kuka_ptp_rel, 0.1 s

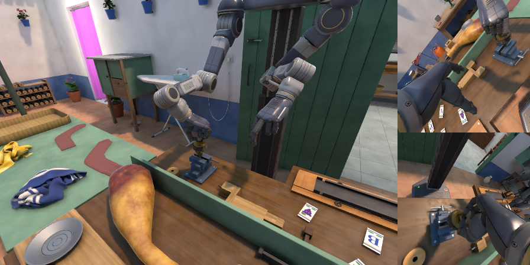R joints 2 45 -15 45 38 -114 -129, 477 -119 169, 0 0 -100, -80 60 0, 7, tips 17 31 106, 18 61 108, 7 45 63, -10 43 56, -22 42 51. L joints -90 38 105 118 -10 -78 -49, 411 119 234, 0 0 -100, -94 34 0, 96, tips 15 12 123, 24 -105 124, 6 -106 125, -10 -40 66, -21 -39 59. Torso joints 771. Base. Camera 996 284 555, -70 -55 -46, -60 80 -4

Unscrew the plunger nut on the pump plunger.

R: PTP_REL {A1 0.68, A2 -3.71, A3 2.94, A4 5.60, A5 0.17, A6 2.95, A7 8.53}
R: GRIP(13.0)
R: SET_thumb({thumb_x -0.1, thumb_y -1.4, thumb_z -0.1})
R: SET_index({index_x -0.5, index_y 2.3, index_z -0.5})
R: SET_middle({middle_x 0.0, middle_y -0.5, middle_z 1.5})
L: PTP_REL {A1 0.07, A2 -0.03, A3 0.00, A4 -0.02, A5 0.06, A6 -0.03, A7 -0.03}
